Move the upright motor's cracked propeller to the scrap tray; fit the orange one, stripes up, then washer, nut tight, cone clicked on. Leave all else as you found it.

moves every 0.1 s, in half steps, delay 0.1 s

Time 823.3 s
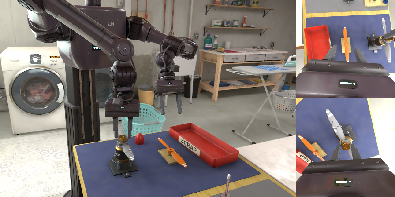C519 R480600430500600500400500509034e419486426 L525589458513584447403500476058e551537560

R498500501500606500500
R499500504500608500500
R499500504500608500500
R499498502500608500500
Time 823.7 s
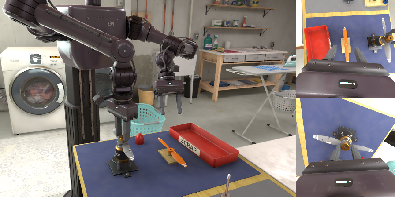C519 R480601430500600501440499580034e414497421 L525589458513584447403500476058e551537560

R500498500500608500500e501514498
R498500501500608500500
R499500504500608500500e502514499
R499500504500608500500
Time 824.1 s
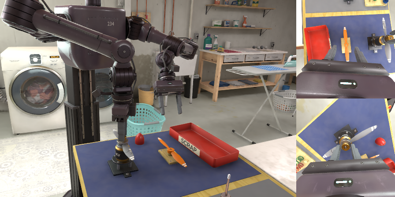C519 R480601430500600501519499598034e413501420 L525589458513584447403500476058e551537560

R499500502499608502500
R498500501499608502500
R498500501500608500500e506500502
R498500501500608500500
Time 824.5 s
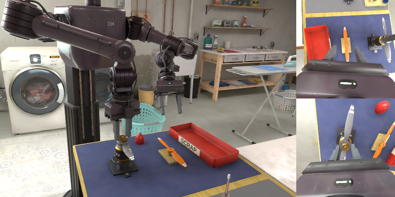C519 R480601430500600501586500552034e412505419 L525589458513584447403500476058e551537560

R499498502500608500500e502508499
R498500501500608500500e508496502
R499500502500606500500
R499498502500608500500e508502502
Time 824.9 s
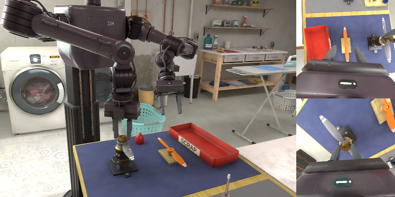C519 R480601430500600501596500472034e412504419 L525589458513584447403500476058e551537560

R498498501500608500500e508496502
R498500501500608500500
R498500501500608500500e502514499
R498500501500608500500e510496503
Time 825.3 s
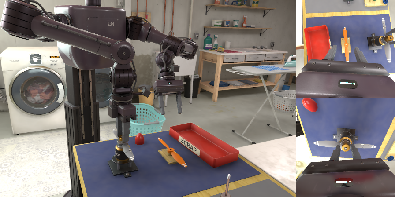C519 R480602430500600500543500410034e412505419 L525589458513584447403500476058e551537560

R499500502500608500500e510494503
R499498504502608501500e508502502
R499498504502608501500e506498502
R498500501500608500500
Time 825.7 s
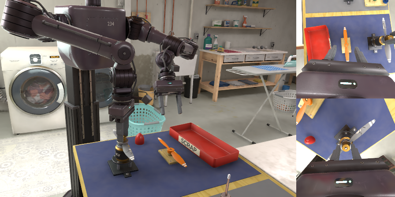C519 R480602430500600501462501407034e412505419 L525589458513584447403500476058e551537560

R498500501500602500500
R498500501500572500500e501514498
R499498502500540500500
R499498502500528500500
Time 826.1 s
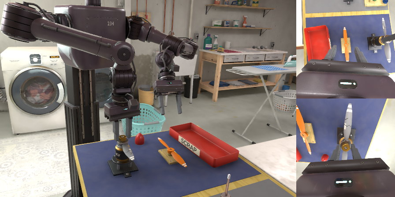C519 R480602430500600500414500448034e411507419 L525589458513584447403500476058e551537560

R499500504500524500500e504520501
R501500504500524500500e494564498 Le501508496
R498498501500518500500e490576499
R494498498
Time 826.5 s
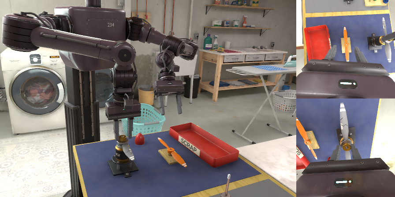C519 R480602431500600501406500466034e410514418 L525589458513584447403500476058e551538560

hold
hold
R499498502500500500466
hold
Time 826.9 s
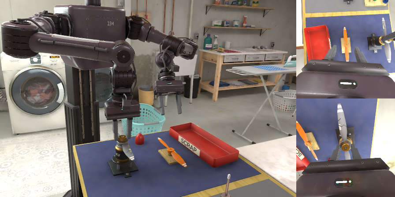C519 R480602430500600500406500467034e409518418 L525589458513584447403500476058e551537560

hold
hold
hold
hold
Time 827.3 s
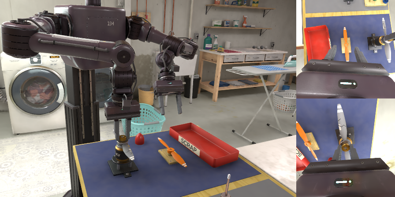C519 R480602430500600501406500467025e409518418 L525589458513584447403500476058e551537560

hold
R499498502500482500500e508488500
R499498502500454500500e513464500
R501498504498426499500e520438504
R499498502498406499500e519432506
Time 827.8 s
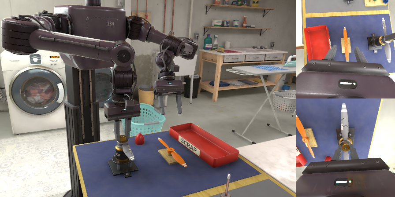C519 R480602430500600501412500452025e410515418 L525589458513584447403500476058e551537560

R499498502500396500500e517450507
R499498502500392500500
R499496502500392500500e511478505
R499496502500392500500
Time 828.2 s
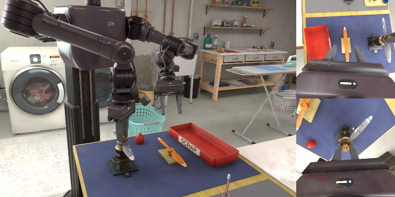C519 R480602430500600500472500404025e412503419 L525589458513584447403500476058e551537560

R499496504500392500500
R499496504500392500500
R501496504500392500500
R501496504500392500500
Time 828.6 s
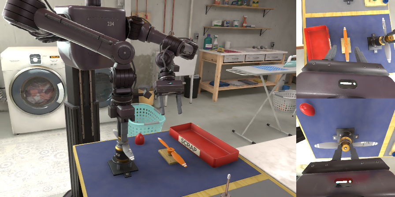C519 R480602430500600500552500414025e414499420 L525589458513584447403500476058e551537560

R499496504501392498500e512478508
R499496504501392498500
R499496504500392500500
R499494504500392500500e509494505
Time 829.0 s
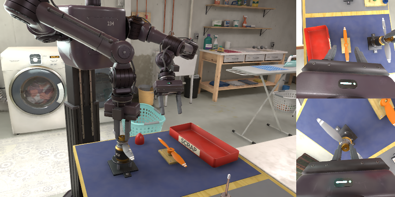C519 R480602430500600500598500481025e415494422 L525589458513584447403500476058e551537560

R499494504500392500500e501508498
R499494504500392500500
R499494504500392500500e504500501
R499494504500392500500
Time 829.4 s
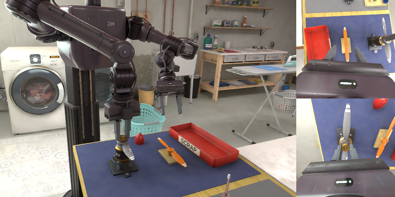C519 R480602430500600500580500560025e416494422 L525589458513584447403500476058e551537560

R499494504500392500500e506498502
R499494504501392498500e501506498
R499494504501392498500e501506498
R499494504500392500500e501506498
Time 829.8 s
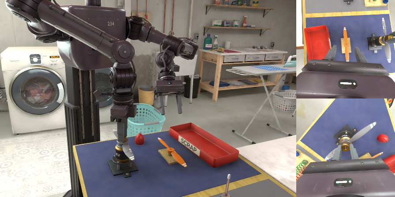C519 R480602430500600500509500600025e416494422 L525589458513584447403500476058e551537560

R499494504500392500500
R499492504500392500500e504500501
R499492504500392500500e504500501
R499492502500392500500e507492504
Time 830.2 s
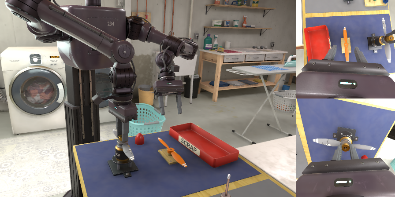C519 R480602430500600500432500574025e416494422 L525589458513584447403500476058e551537560

R499492502500392500500e512482508
R499492502500392500500e516476511
R499492502500406500500e515474513
R501492504500430500500e528454527
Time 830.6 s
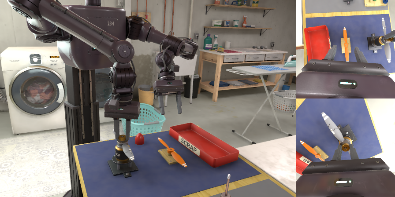C519 R480602430500600500400500499025e417490424 L525589458513584447403500476058e551537560

R501492504500448500500e550424550
R499492502500472500500e540442543
hold
hold
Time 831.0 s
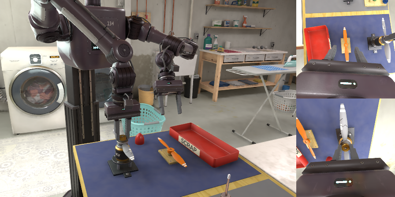C519 R480602430500600501408500460025e424479431 L525589458513584447403500476058e551537560

hold
R498498501500500500500
hold
hold
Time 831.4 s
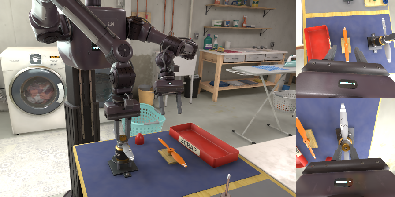C519 R480602430500600501409500460025e425478431 L525589458513584447403500476058e551537560

hold
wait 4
R498498501500500500510
hold
hold
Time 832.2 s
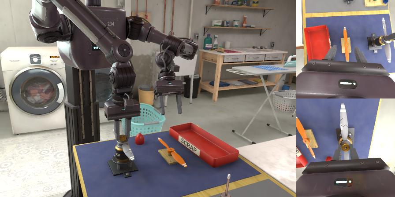C519 R480602430500600501409500460025e425479431 L525589458513584447403500476058e551537560

hold
hold
R499498502500520500500
R501494502500550500500e482532476
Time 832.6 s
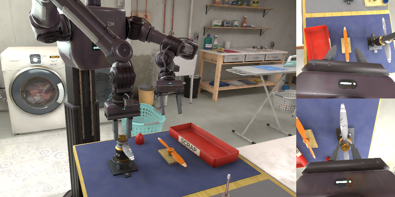C519 R480601430500600501408500462035e425479431 L525589458513584447403500476058e551537560

R499494504500576500500e463564456
R496498501500596500500e462572458
R496500499498606499500e474566469
R498500501500608500500
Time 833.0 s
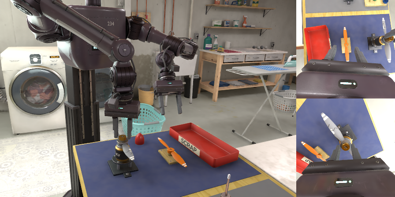C519 R480601430500600501403500524035e418489424 L525589458513584447403500476058e551537560

R499500502500606500500
R499498502500608500500
R499498502500608500500
R499500502500608500500
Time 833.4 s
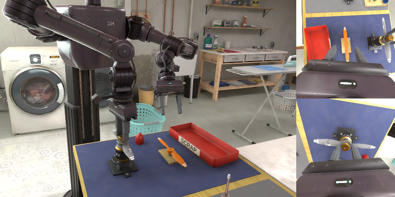C519 R480601430500600501452500588035e414498421 L525589458513584447403500476058e551537560

R499500502500608500500e504512499
R497500503500608500500
R497500503500608500500
R499500502500608500500e504516499
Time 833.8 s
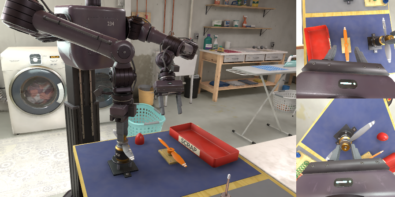C519 R480601430500600501533499594035e413502420 L525589458513584447403500476058e551537560

R499498502500608500500
R499498502500608500500e502510499
R498500501500608500500e508500502
R498500501500608500500
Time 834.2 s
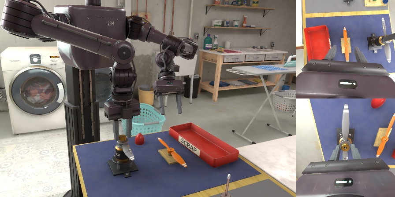C519 R480601430500600500592499539035e412505419 L525589458513584447403500476058e551537560

R498500501500608500500e508500502
R499498502500608500500
R499498504500606500500e504510499
R498500501502608501500e508498502
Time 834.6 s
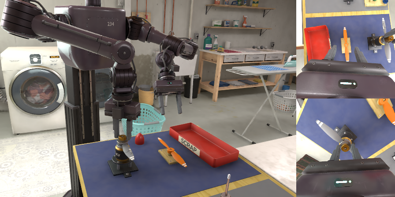C519 R480601430500600500591500458035e412505419 L525589458513584447403500476058e551537560

R498500501500608500500
R498498501500608500500e506508502
R498498501500608500500e510494503
R499500502500608500500e512494503
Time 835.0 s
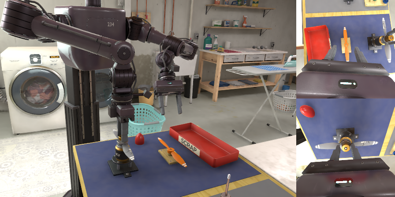C519 R480602430500600500530500405035e412506419 L525589458513584447403500476058e551538560

R499500502500608500500
R498500501500608500500e502506499
R498498501500608500500e506496502
R499500502500606500500
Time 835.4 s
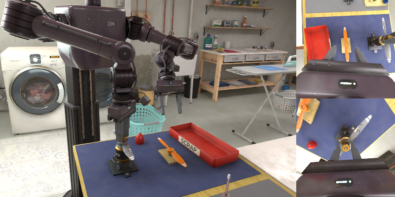C519 R480602430500600500449500414035e412505419 L525589458513584447403500476058e551537560

R499500502502582501500
R499498502501548498500
R498498501500530500500
R497498503500526500500
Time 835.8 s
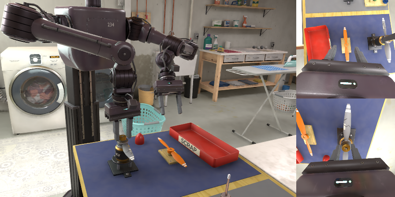C519 R480602430500600500413500452035e411508419 L525589458513584447403500476058e551538560

R503498505500524500500e497548497 Le498500499
R499500502500520500500e488580499
hold
hold
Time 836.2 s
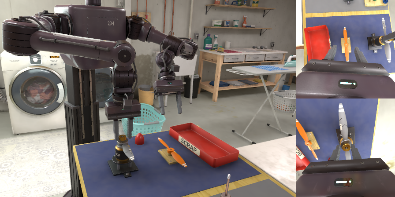C519 R480602430500600501406500467035e410517418 L525589458513584447403500476058e551537560

hold
R499496504
R499498504500500500465
hold
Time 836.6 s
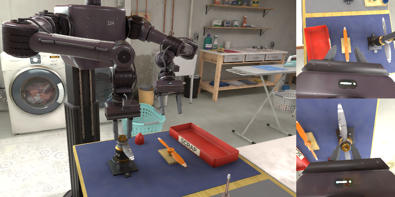C519 R480602431500600500406500467035e409518419 L525589458513584447403500476058e551537560

hold
R498498501
hold
hold
R499498502500490500500
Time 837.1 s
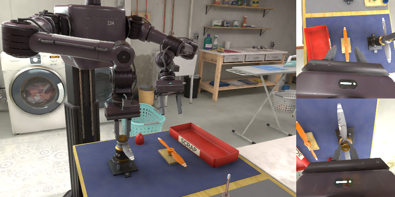C519 R480602430500600501406500467025e409518419 L525589458513584447403500476058e551537560

R499498502500462500500e506476500
R501498502498434499500e515444500
R501496502498412499500e523424507
R499496502500398500500e519438508
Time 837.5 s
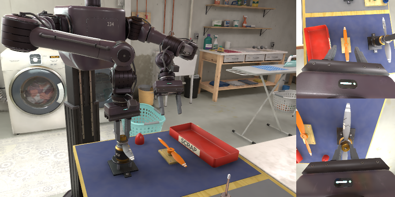C519 R480602430500600500418500442025e411512419 L525589458513584447403500476058e551538560

R499496502500392500500
R501496502501392498500
R501496502501392498500e511478505
R501496502500392500500
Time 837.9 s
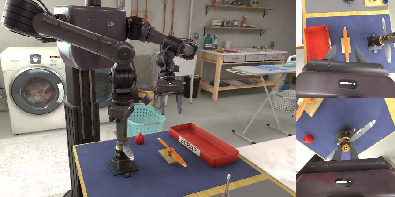C519 R480602430500600500486500401025e413503420 L525589458513584447403500476058e551538560

R501496502500392500500
R501496504501392498500
R501496504501392498500
R501494504500392500500
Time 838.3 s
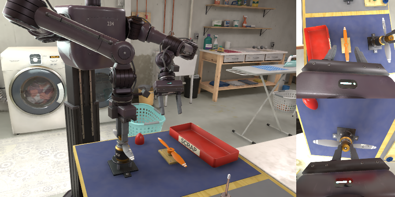C519 R480602430500600500564500423025e414498421 L525589458513584447403500476058e551538560

R501494504500392500500
R501494504501394498500
R501494504501392498500e505492504
R499494504500392500500
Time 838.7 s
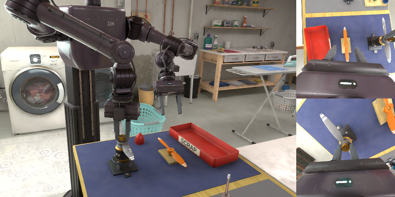C519 R480602430500600500600500495025e416494422 L525589458513584447403500476058e551538560

R499494504500392500500e506500502
R499494504500392500500
R499494504500392500500e501506498
R499494504500392500500
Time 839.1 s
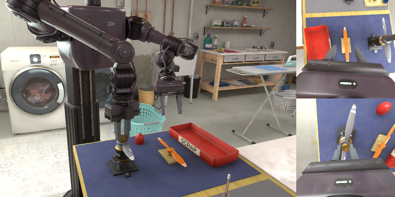C519 R480602430500600500571500571025e416493422 L525589458513584447403500476058e551538560

R499492504500392500500e504498501
R499492504500392500500e501506498
R499492504500392500500e504500501
R499492504500392500500e502500501
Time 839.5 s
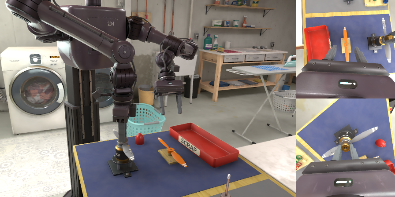C519 R480602430500600500495500600025e416494422 L525589458513584447403500476058e551538560

R499492504500392500500
R499492502500392500500e504498501
R499492502500392500500e504498501
R499492502500392500500e510484507
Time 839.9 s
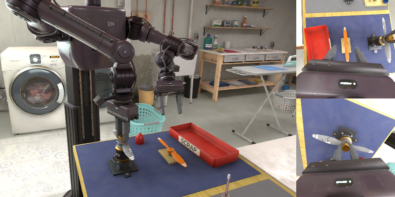C519 R480602430500600500423500563025e416494422 L525589458513584447403500476058e551538560

R499492502500392500500
R499490502500400500500
R499492502500422500500e522464519
R501492504500442500500e547428547
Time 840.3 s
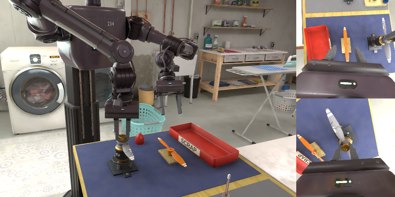C519 R480602430500600500401500488025e418490424 L525589458513584447403500476058e551538560

R499490502500464500500e546432549
Re522470525
hold
hold
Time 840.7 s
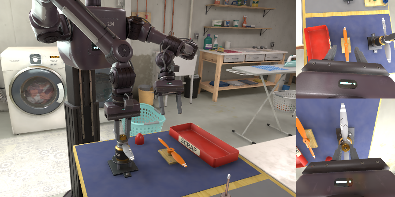C519 R480602430500600501409500460025e425478431 L525589458513584447403500476058e551538560

R498498501500500500500
hold
hold
hold
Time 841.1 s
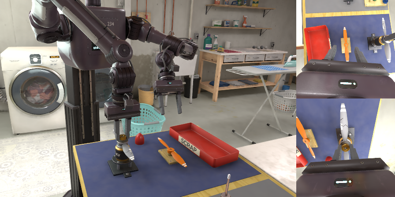C519 R480602430500600501409500459025e425478431 L525589458513584447403500476058e551538560

R498498501500500500510
R498498501500500500509
hold
hold
hold
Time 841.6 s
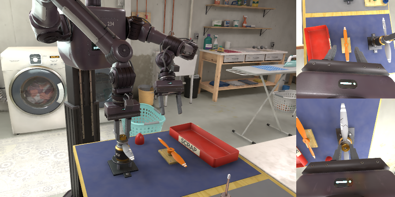C519 R480602430500600501409500459027e425479431 L525589458513584447403500476058e551538560

hold
hold
R497498503500514500500
R499494502498532499500e490520485
R501494502498550499500e476546468
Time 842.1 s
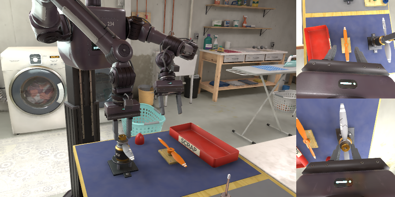C519 R480601431500600501407500463034e424479431 L525589458513584447403500476058e551538560

R499498502500566500500e469562462
R496502499500564500500
R498500499500554500500e491528487
R499498504500536500500e493524490
